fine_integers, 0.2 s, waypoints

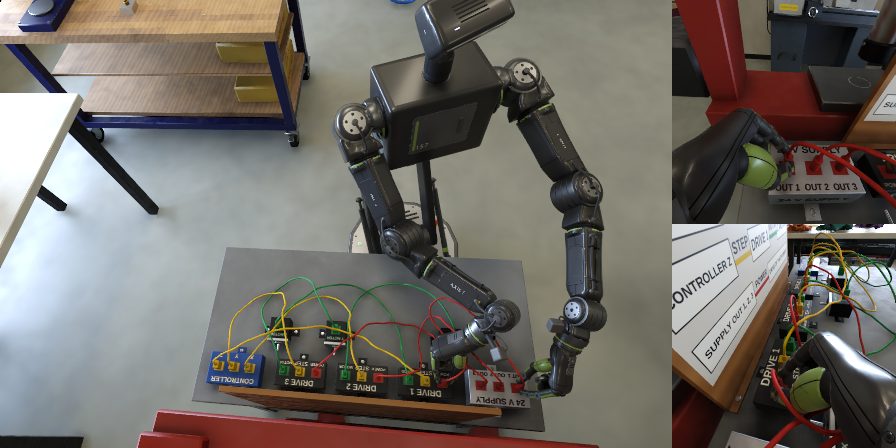R 640 -169 69, 57 -23 -79, -41 -91 -3, 1, tips 15 35 125, 17 57 127, 7 45 63, -10 43 56, -22 42 51. L 706 -1 84, -3 -65 -76, -100 8 -3, 0, tips 12 -38 124, 16 -60 126, 7 -45 62, -10 -43 56, -22 -42 51. Base. Camera 718 -380 1137, -47 6 -88, 26 96 -8
64047,-16896,6919,28104,-6141,9670,128,1525,3478,12479,1719,5708,12655,668,4504,6277,-1040,4302,5582,-2211,4185,5098,70570,-98,8446,17335,-18870,6650,0,1232,-3763,12374,1602,-5966,12597,691,-4533,6226,-1046,-4290,5579,-2199,-4194,5068,0,0,0

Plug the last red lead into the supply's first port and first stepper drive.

64072,-16881,6487,28129,-6130,9598,0,1825,6529,11179,2123,2709,11155,662,4478,6302,-1059,4259,5586,-2135,4103,5087,70519,-99,7850,17352,-18891,6606,0,1630,-6561,11075,2093,-3165,11296,688,-4540,6225,-1022,-4256,5593,-2137,-4129,5081,6,5,1
